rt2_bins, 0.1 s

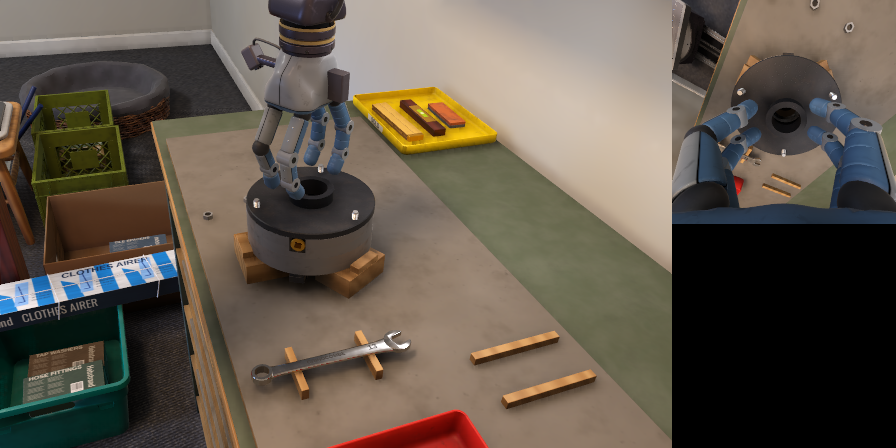R 814 216 136, -1 0 -100, 82 57 0, 57, tips 19 -37 146, 18 37 147, -18 37 147, -18 -37 146. Base. Camera 617 -377 483, 31 77 -56, 94 -35 4

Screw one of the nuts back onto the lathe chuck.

0 122 133 128 128 128 143 139 128 128 128 128 128 128 128 128 128 128 128 128 128 128 128
